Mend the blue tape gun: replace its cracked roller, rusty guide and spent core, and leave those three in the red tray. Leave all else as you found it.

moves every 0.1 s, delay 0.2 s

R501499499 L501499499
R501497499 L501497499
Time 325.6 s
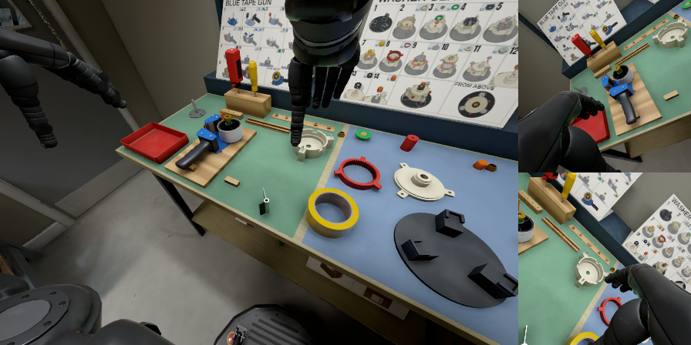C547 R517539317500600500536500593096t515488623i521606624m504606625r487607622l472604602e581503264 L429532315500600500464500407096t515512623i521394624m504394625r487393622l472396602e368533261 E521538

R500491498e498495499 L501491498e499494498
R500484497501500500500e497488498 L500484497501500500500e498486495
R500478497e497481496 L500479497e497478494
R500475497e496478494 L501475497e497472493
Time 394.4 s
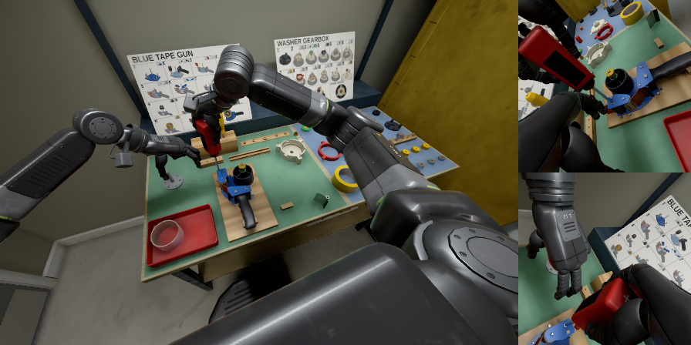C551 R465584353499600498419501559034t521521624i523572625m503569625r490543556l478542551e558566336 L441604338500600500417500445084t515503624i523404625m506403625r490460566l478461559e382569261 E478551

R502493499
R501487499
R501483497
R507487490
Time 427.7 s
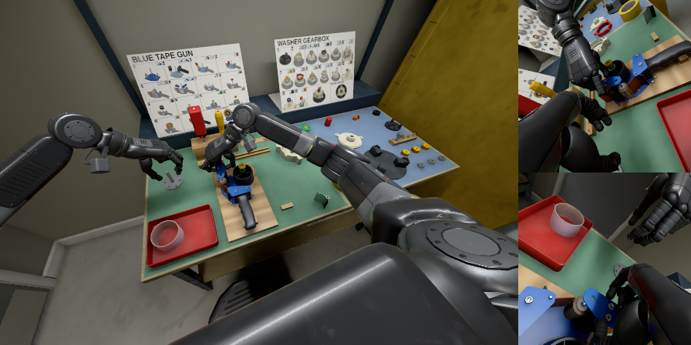C551 R467618351497600499405497470018t517524606i517569608m506545564r490542558l478541552e558588328 L431604335500600500417500445038t515480624i524427626m506427625r490460566l479461560e378569255 E478551

R532482506500506500500e529490500 L512502502500505500500
R544485509500508499500 L523505505500511500500
R552487511500509499500 L536509509500518501500
R553488511500509499500 L545511512500523501500
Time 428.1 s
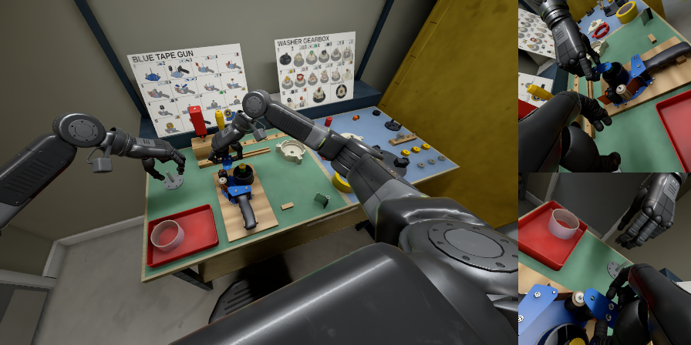C551 R476610353497600500403497476018t517524606i517569608m506545564r490542558l478541552e565584329 L434604335500600500414500449038t515480624i524427626m506427625r490460566l479461560e379570256 E478551

R549489510500509499500 L552513513500526500500
R543490508500508499500 L551513513500527500500e541503538
R533492506500506499500 L546514511501525500500e541501535
R522494504500504499500 L538514509501520500500
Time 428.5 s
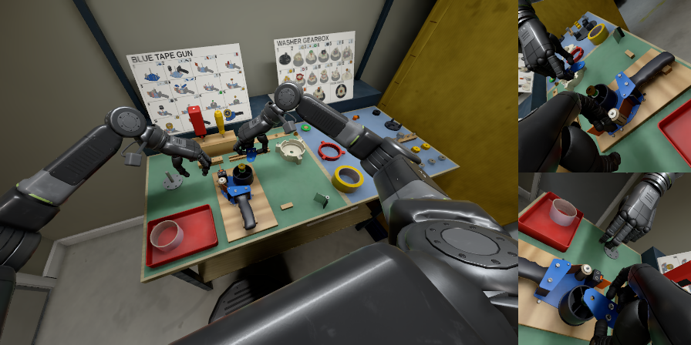C551 R496606357498600500401498489018t517524606i517569608m506545564r490542558l478541552e582580325 L452610340500600499402500480038t515480624i524427626m506427625r490460566l479461560e390573269 E478551

R511496501 L526517505500514500500
L515518502500508500500
R499498499 L505512500
L501504499501501499500
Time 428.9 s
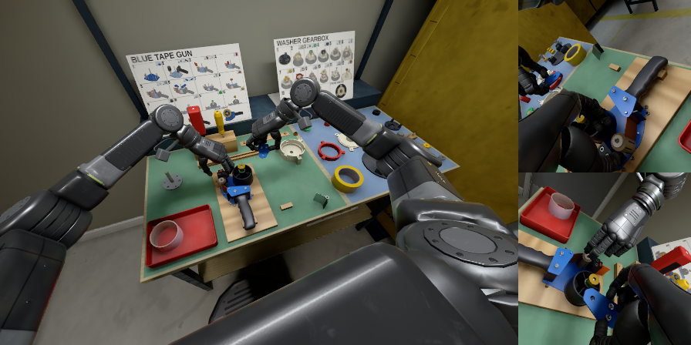C551 R505604359499600500400499494018t517524606i517569608m506545564r490542558l478541552e589578321 L466616344499600500400499506038t515480624i524427626m506427625r490460566l479461560e405574281 E478551

hold
L500499499500500500500
hold
hold
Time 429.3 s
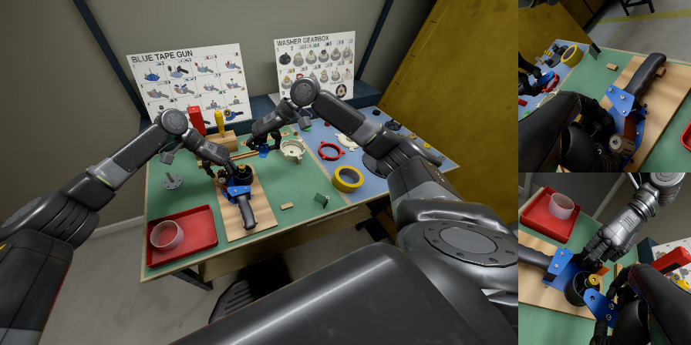C551 R505604359499600500400499494018t517524606i517569608m506545564r490542558l478541552e590578322 L467619344500600500400500508038t515480624i524427626m506427625r490460566l479461560e408575282 E478551

Rt501501499
hold
R498499498 L498498498
hold
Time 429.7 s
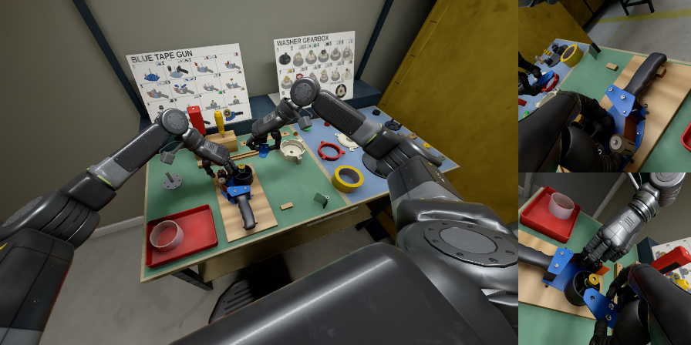C551 R505604359499600500400499494018t517524606i517569608m506545564r490542558l478541552e589578322 L467619344500600500400500508038t515480624i524427626m506427625r490460566l479461560e408575282 E478551

L498499499
L499499499
hold
hold
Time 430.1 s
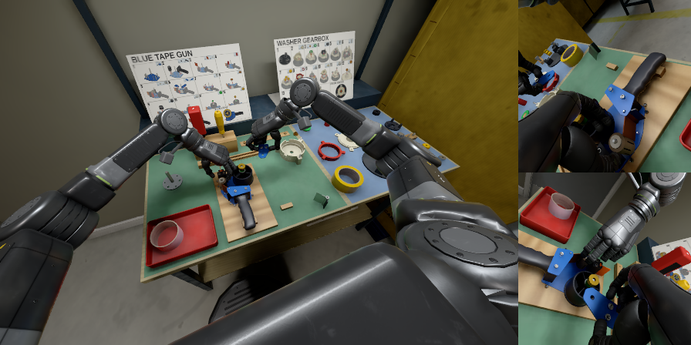C551 R504604359499600500400499494018t518524606i517569608m506545564r490542558l478541552e589578322 L467619344500600500400500508038t515480624i524427626m506427625r490460566l479461560e407575282 E478551

L500508498
L500516498
L500521498
L500518499
L500512498
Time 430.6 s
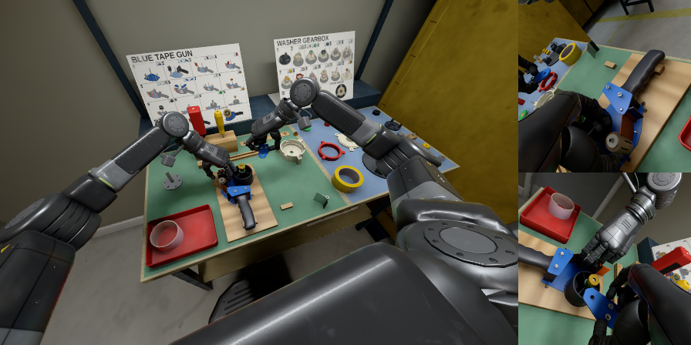C551 R504604359499600500400499494018t518524606i517569608m506545564r490542558l478541552e589578322 L467622344500600500400500508038t515480624i524427626m506427625r490460566l479461560e408577281 E478551

hold
hold
Lt500497500i500503500m500503500
Lt500495500i500506500m500505500
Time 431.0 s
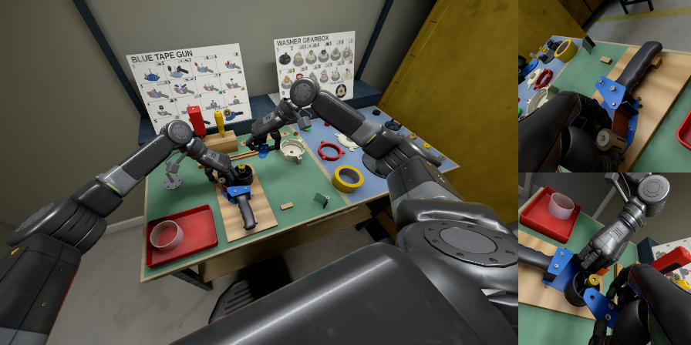C551 R504604359499600500400499494018t518524606i517569608m506545564r490542558l478541552e589578322 L467627344500600500400500508038t515480624i524427626m506427625r490460566l479461560e409579281 E478551

Lt500495500
Lt500495500i500506500m500505500
Lt500496500i500506500m500505500
Lt500499500i500506500m500505500
Lt500501500i500504500m500500499
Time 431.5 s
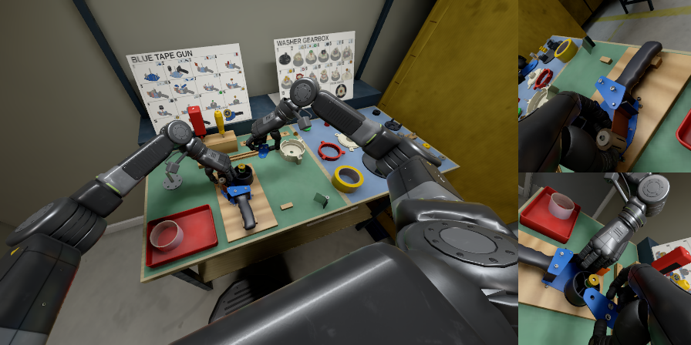C551 R504604359499600500400499494018t518524606i517569608m506545564r490542558l478541552e589578322 L467627344500600500400500508027t515475624i524433626m506432625r490460566l479461560e409579281 E478551

Lt501493499i500503499m500502499r500500499l500500499
Lt501486497i499504498m500504498r500500497l500500497
Ll501500497
Lt501490498r500500497
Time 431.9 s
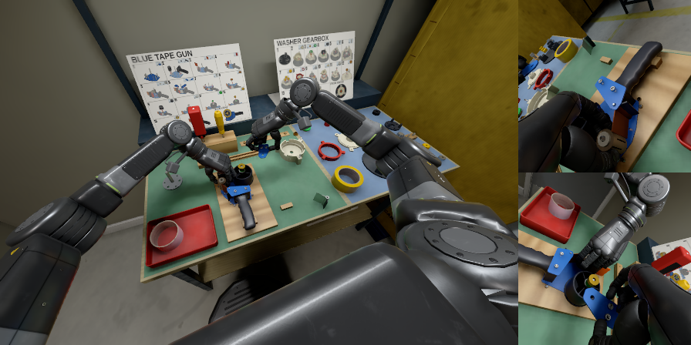C551 R504604359499600500400499494018t518524606i517569608m506545564r490542558l478541552e589578322 L467627344500600500400500508025t515476625i524437626m506434625r490460566l479461560e409579281 E478551

Lt501489497i499506498m500505498r500500497l501499498
Ll501500498
Lr500500497l500500498
Li499505499r500500497l500500498
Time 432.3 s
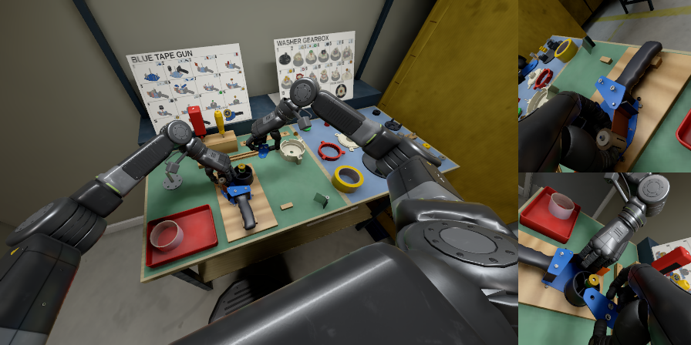C551 R504604359499600500400499494018t518524606i517569608m506545564r490542558l478541552e589578322 L467627344500600500400500508023t515473624i524436625m506434625r490460562l479460556e409579281 E478551

L500497499
L500490499r500499497l500499498
Rt499501499i501495499 L500481499
L499475499
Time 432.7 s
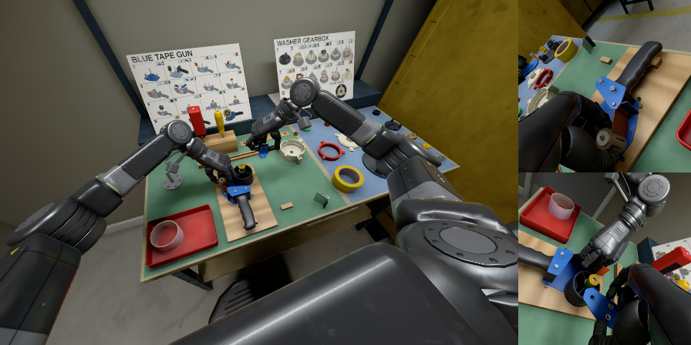C551 R504604359499600500400499494018t518524606i517569608m506545564r490542558l478541552e589578322 L467627344500600500400500508023t515473624i524436626m506434625r490460559l479460553e409579281 E478551

L499474498r500499499l500499499e496486503
L499474499e497486503
L499475498e497487502
L498477493r499499499
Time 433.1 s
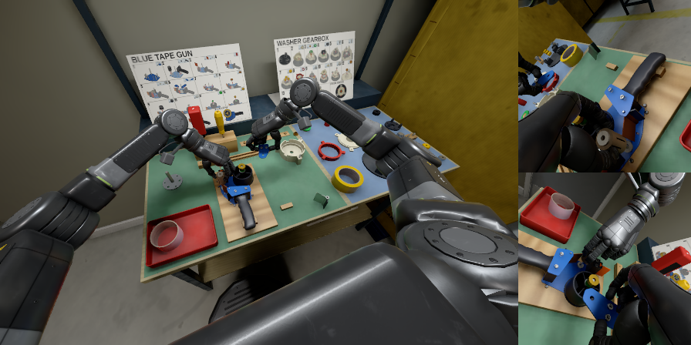C551 R504604359499600500400499494018t517523606i517569608m506545564r490542558l478541552e589578322 L467619344500600500400500508023t515473624i524436626m506434625r490459557l478459552e407576282 E478551

L496481486500499499500
L492490474500498499500
L488499462500497500500
L485505453500496500500i499506498r500499499l500500499
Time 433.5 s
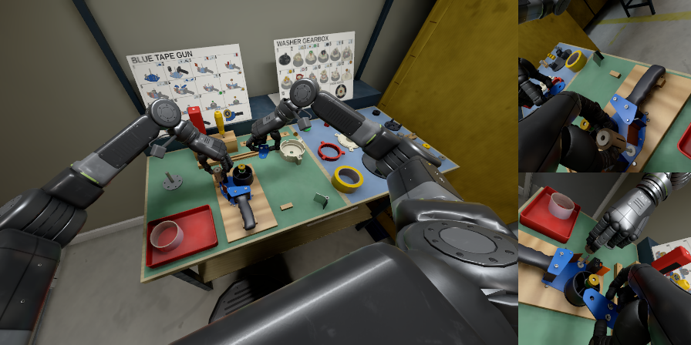C551 R504604359499600500400499494018t517523606i517569608m506545564r490542558l478541552e589578321 L466610341500600500400500507023t515473624i524436626m506434625r490458556l478458551e404572281 E478551

L484507449500495500500t501487497i499507498m500506499
L484507448499495500500t501486496i499508498m500507498e465507460
L485507449499496499500t501485496e469504460
L486507452499496499500
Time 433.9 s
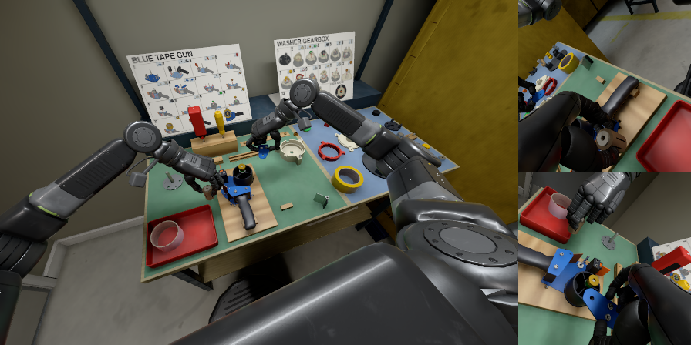C551 R504604359499600500400499494018t517523606i517569608m506545564r490542558l478541552e589578322 L461612324500600501400500501022t515473624i524436625m506434625r490457556l478458551e390576268 E478551

L487508457500496500500
L490510468
L494512479499498500500
L497509489
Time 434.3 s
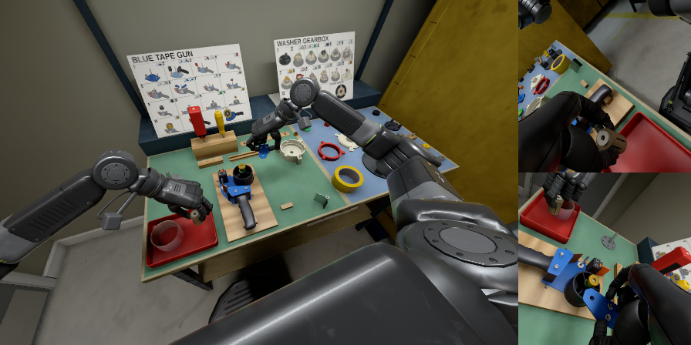C551 R505604359499600500400499494018t517523606i517569608m506545564r490542558l478541552e590578322 L455615304500600501400500495022t515473624i524436626m507434625r490457555l478458551e379578252 E478551

L499503495
hold
hold
hold
hold
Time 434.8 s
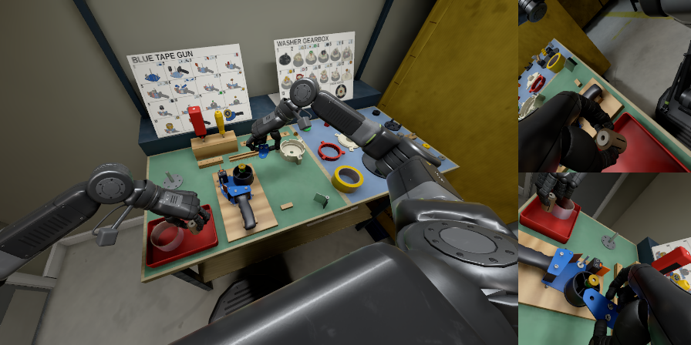C551 R505604359499600500400499494018t517523606i517569608m506545564r490542558l478541552e589578322 L454618300500600500400500493022t515473624i524436626m507434625r490457555l478458551e376579246 E478551

L501499500
hold
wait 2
L500508498
L500517498501500500500
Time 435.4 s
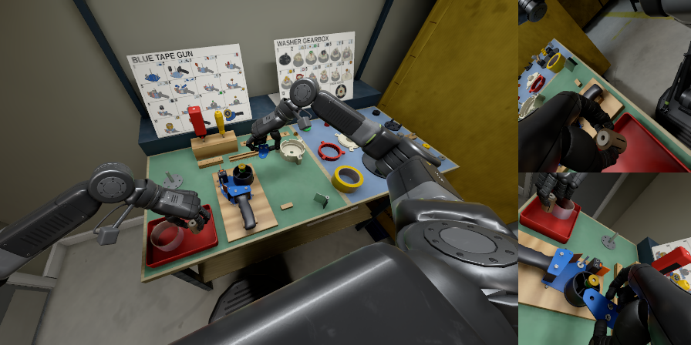C551 R505604359499600500400499494018t517523606i517569608m506545564r490542558l478541552e589578322 L454618300500600500400500494022t515473624i524436626m507434625r490457555l478458551e377579247 E478551

L500522498
L500522498
L500521499
L500519499t501489497i499506498m499506498
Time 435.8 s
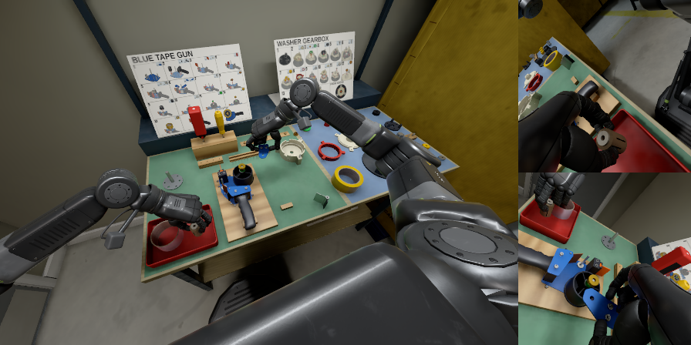C551 R505604359499600500400499494018t517523606i517569608m506545564r490542558l478541552e589578322 L454624300500600500400500494022t515473624i524436626m507434625r490457555l478458551e377582245 E478551

L500511499t500496499i500502499m500502499
Lt500501500i500499500m500499500
Lt500501500i500498500
L499499499t500501500i500498500m500498500
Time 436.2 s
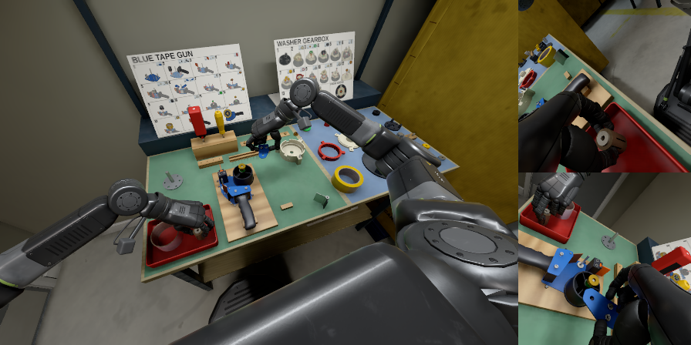C551 R505604359499600500400499494018t517523606i517569608m506545564r490542558l478541552e589578322 L454632300500600500400500494023t515473624i524436625m506434625r490457555l478458551e378585244 E478551

Lt500502500i500498500m500497500
Lt500505500i500493500m500494500r500501502l500501501
Lt500507500i500491500m500494500
Lt500504500i500493500r500501505l500501504
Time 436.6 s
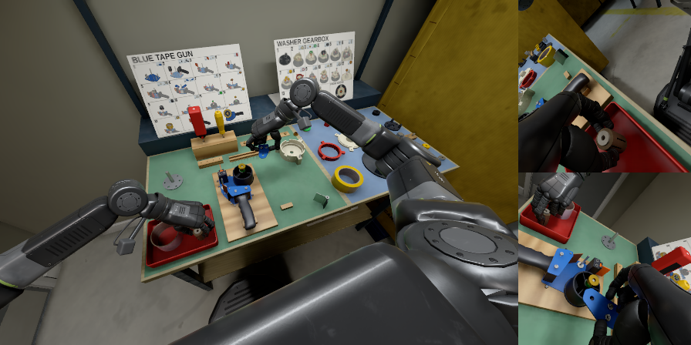C551 R505604359499600500400499494018t517523606i517569608m506545564r490542558l478541552e589578322 L454632300500600500400500494027t515475624i524434625m506432625r490457555l478458551e378585244 E478551

Lt500502500r500501504l501502505
Lr500501507l501501506
hold
Lr500501504l501500503
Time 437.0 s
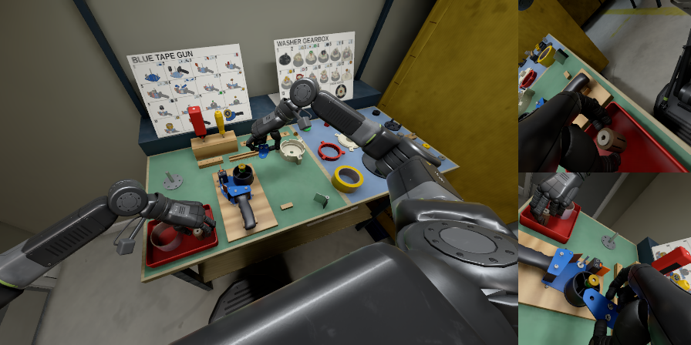C551 R505604359499600500400499494018t517523606i517569608m506545564r490542558l478541552e589578322 L454632300500600500400500494040t515481624i524426626m507426625r490459560l478460554e378585244 E478551

Lr500500502
hold
L500497499l500500501
L500488499
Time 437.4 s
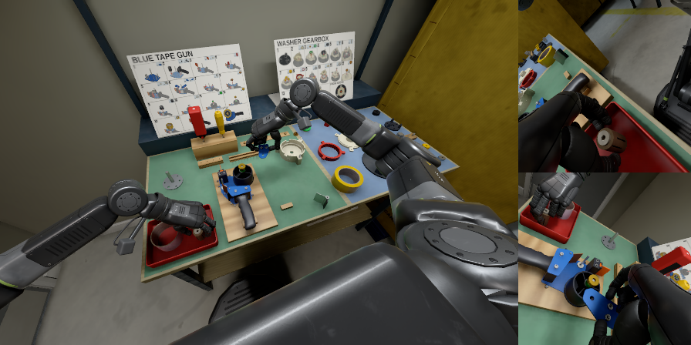C551 R505604359499600500400499494018t517523606i517569608m506545564r490542558l478541552e589578322 L454632300500600500400500494040t515481624i524425626m507426625r490460566l479461559e378585244 E478551

L500478499
L499470499
L497468500500499500500e494484504
L488470504500495500500
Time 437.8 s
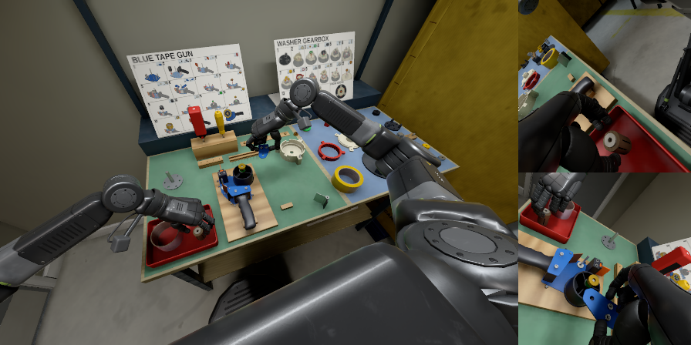C551 R505604359499600500400499494018t517523606i517569608m506545564r490542558l478541552e589578322 L454626300500600500400500494040t515481624i524425626m507426625r490460566l479461560e378583245 E478551

L478474509500489500500t500501500m500499500
L466478514500483500500
L459481517500480500500
L455482518500479500500
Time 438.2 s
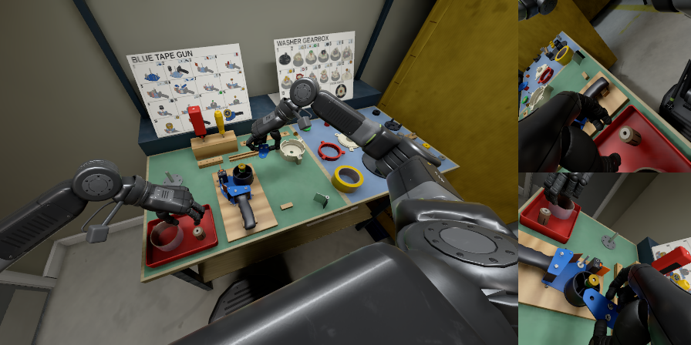C551 R505604359499600500400499494018t517523606i517569608m506545564r490542558l478541552e589578322 L449616302500600501401500486040t515481624i524425626m507426625r490460566l479461560e374577244 E478551

L456483518500479500500
L460484517500480500500
L466486514500483500500
L474489511500487500500
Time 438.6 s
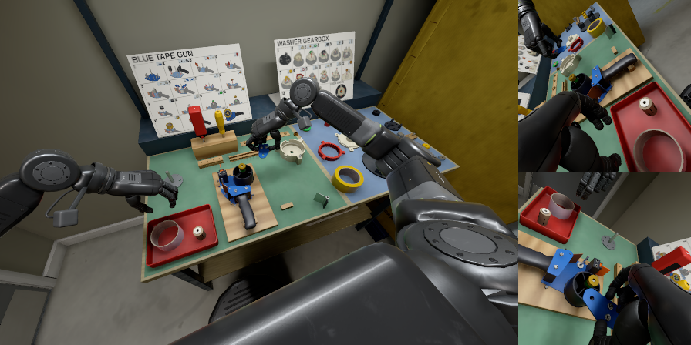C551 R505604359499600500400499494018t517523606i517569608m506545564r490542558l478541552e590578322 L430608311500600500411500455041t515482624i524425626m507425625r490460566l479461560e370571236 E478551

L481492507500491500500
L490495503500495501500
hold
hold
